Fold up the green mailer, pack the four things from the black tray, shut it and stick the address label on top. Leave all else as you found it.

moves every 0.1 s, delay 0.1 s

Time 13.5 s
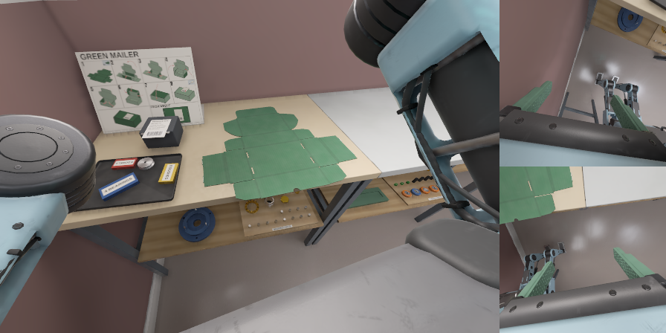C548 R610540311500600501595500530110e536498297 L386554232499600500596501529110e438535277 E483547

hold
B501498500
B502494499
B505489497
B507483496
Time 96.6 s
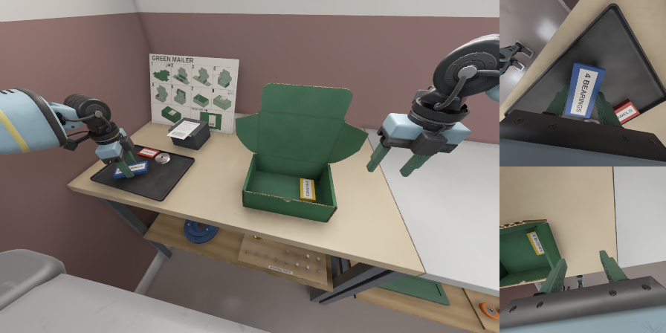C546 R579571313502600501598498481062e621519248 L396602345500600500469500595049e368533274 E512545

hold
L500500500
hold
hold
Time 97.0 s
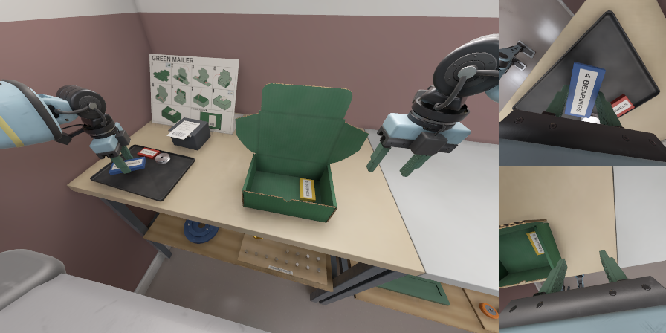C546 R579571313502600501598498481062e621519248 L396598345500600500469500595049e368532273 E512545

L511476499
L523454496500502500500
L535453493500514500500
L543467490500528501500e511484509
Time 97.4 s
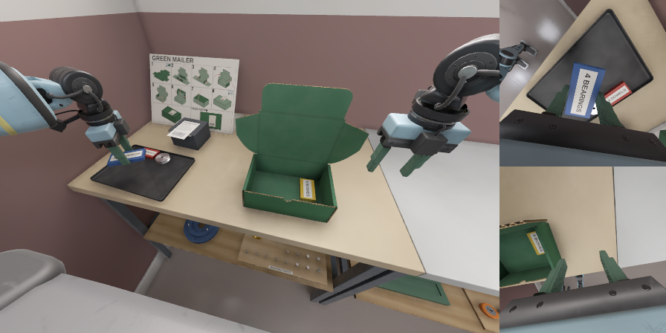C546 R579571313502600501598498481062e621519248 L405584343501600501477500597049e369528275 E512545

L550480488500539501500e515484513
L556488486499546500500e517487515
L558493486499549499500e520490518
L558495486499550499500e523492520
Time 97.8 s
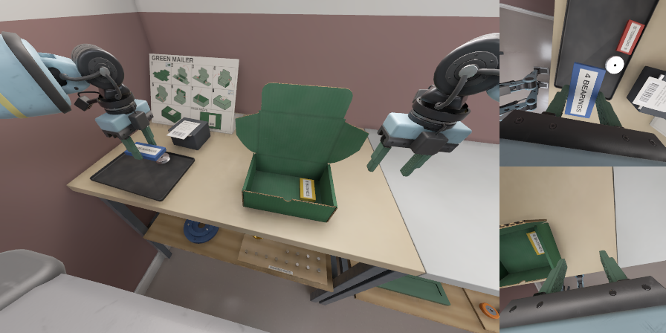C546 R579570313502600501598498481062e621519248 L429577337500600500543500590049e377522281 E512545

L558497485500549500500e526490520
L560499485500550500500
L561500486500550499500
L561502487499547499500
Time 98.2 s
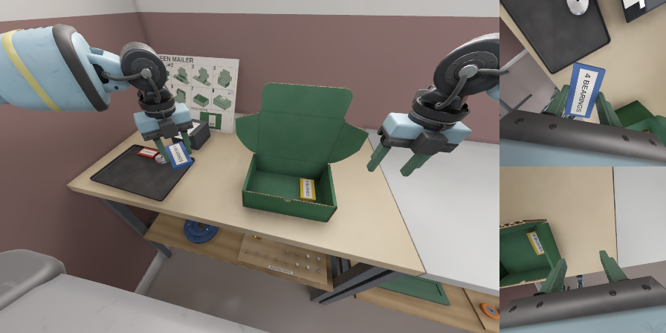C546 R579571313502600501598498481062e621519248 L455576331500600500593500536049e390519291 E512545

L563501490500534500500e546493523
L565500495500520500500e552492521
L566500499500512499500e556496519
L567501500500509499500e561499516
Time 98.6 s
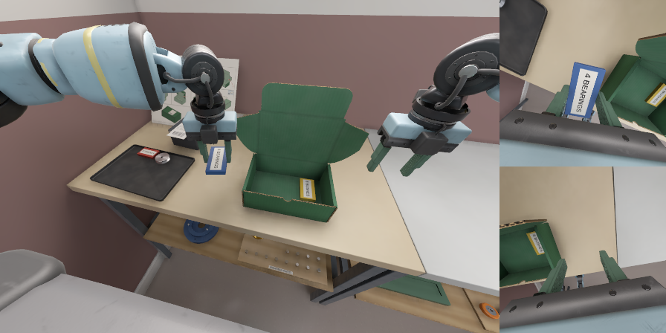C546 R579571313502600501598498481062e621519248 L480577329500600500600500500049e406516298 E512545

L567500501500508499500e561501511
L568500501500508500500e566505507
L566502502501508500500e565505501
L559507502501507499500
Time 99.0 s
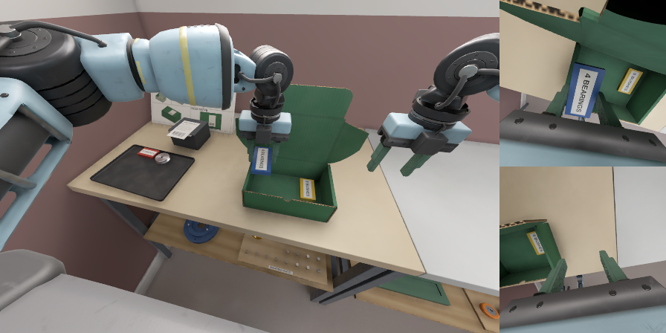C546 R579571313502600501598498481062e621519248 L510577329499600499599501487049e434517304 E512545

L543520501500504499500
L526536501500502499500
L511549502
L502554502
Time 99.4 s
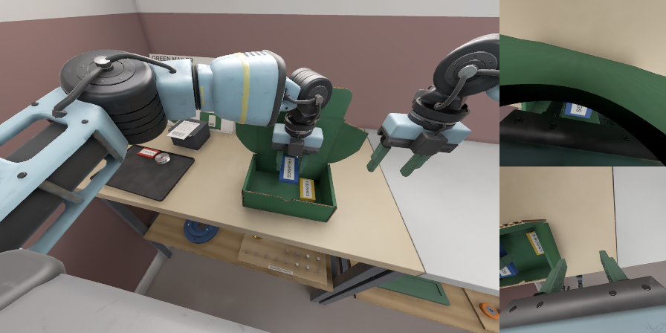C546 R579571313502600501598498481062e621519248 L527589330500600499598500480049e454524303 E512545

L499545501
L500532500501500500511
L500516500
hold
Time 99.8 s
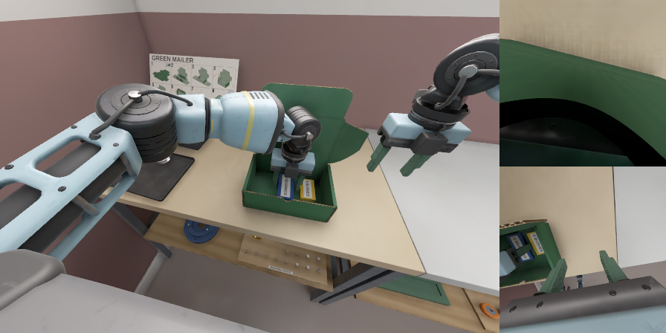C546 R579571313502600501598498481062e621519248 L527606330500600500598500480060e456535304 E512545

hold
hold
L500500500
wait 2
L500480500
L500458500e498476498
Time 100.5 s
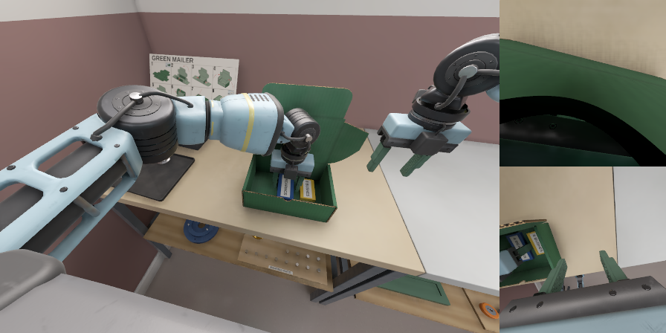C546 R579571313502600501598498481062e621519248 L527606330500600500598500481060e456535304 E512545

Re499497500 L498445501e497468496
L495444500
L484453500500497500500
L470472499499494501500
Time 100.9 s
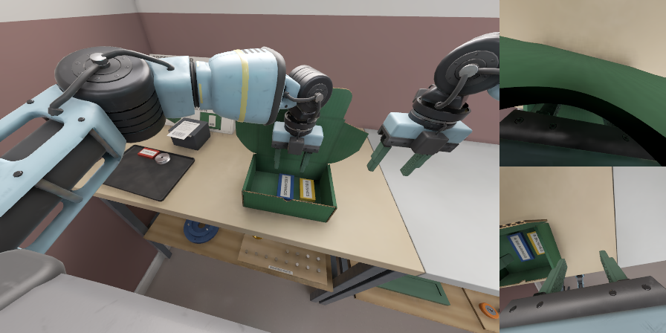C546 R579571313502600501598498481062e621518248 L525582330500600500598500481060e454523303 E512545

L454485499500490500500
L442495498500488500503
L436499497500487500500e437492497
L435500497499487500500e438493492
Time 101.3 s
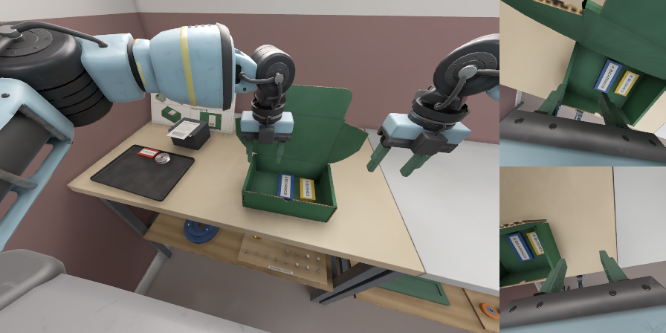C546 R579571313502600501598498481062e621518248 L500576329501600501600499499063e428516303 E512545

L435499497499488501500e440497488
L435500497500487501500e441500484
L435500497500487500500e443503480
L435500498499487500500e447505477
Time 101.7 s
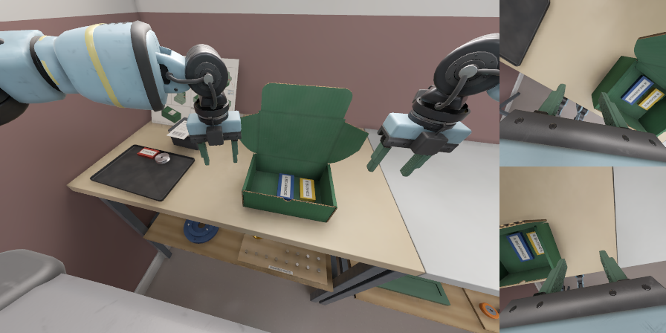C546 R579571313502600501598498481062e621518248 L476576327501600501599499516063e408516298 E512545

L436501505499484501500e452508476
L439502514500481501500e461510478
L443503526500477501500e472510483
L447505535499474501500e483508489
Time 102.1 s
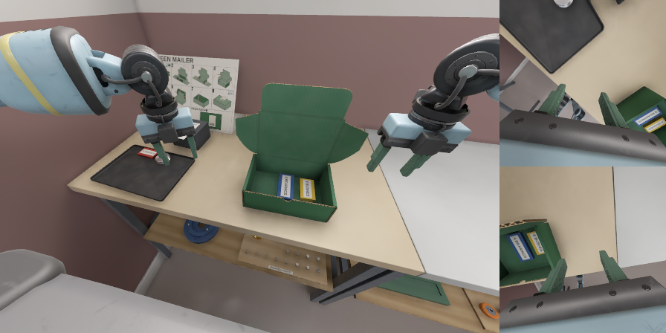C546 R579571313502600501598498481062e621518248 L448577331501600500591499541063e386519288 E512545

L451506539500473500500e491507495
L451509541500472500500e495507498
L451513541500474500500
L453518540500476501500
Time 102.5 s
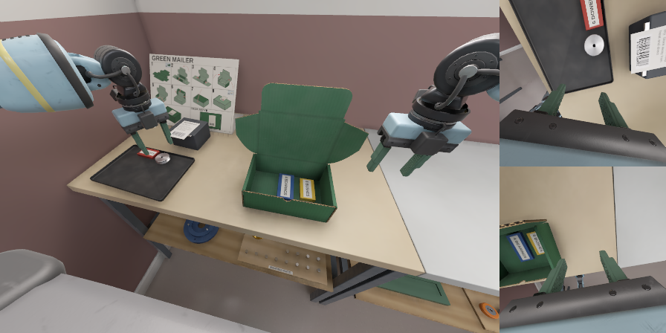C546 R579571313502600501598498481062e621518248 L426580348501600499567500574063e381522285 E512545

L455520539501477501500
L457520537501479501500
L464517530501483500500
L475513523501487500500
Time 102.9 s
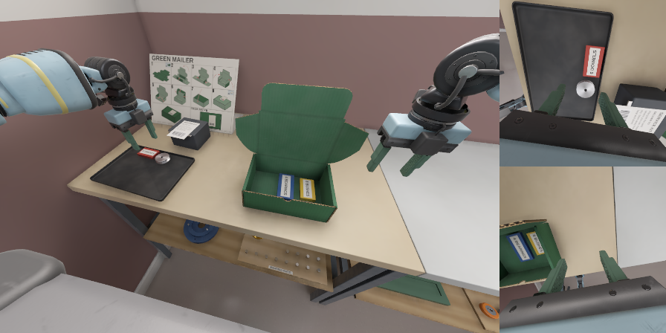C546 R579571313502600501598498481062e621518248 L404589364501600499536500593063e385529290 E512545

L487506513501493501500
L497502505
hold
L501500500500500500500
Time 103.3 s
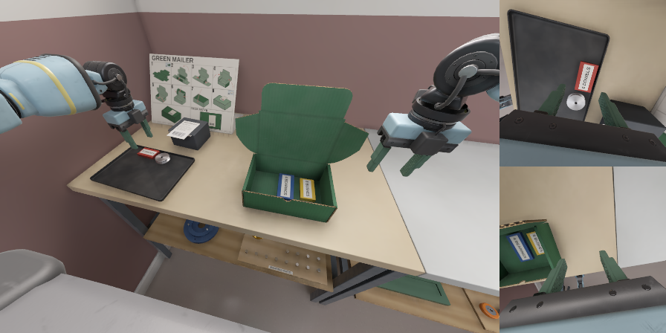C546 R579571313502600501598498481062e621518248 L400591368500600500530500595063e387530292 E512545

hold
hold
L501520502500500500491
L500538504
L499539503e505514506
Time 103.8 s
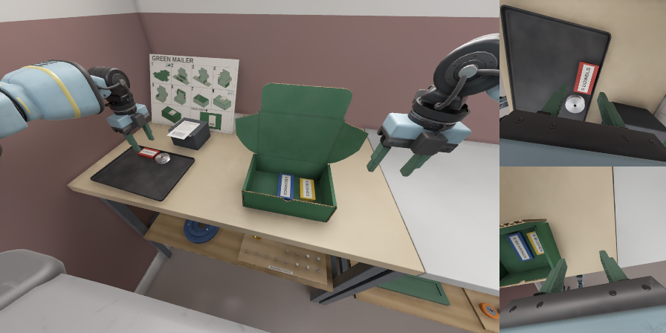C546 R579571313502600501598498481062e621518248 L401596368500600500530500595054e388532293 E512545

L500529501
L500515500
L500507499
hold
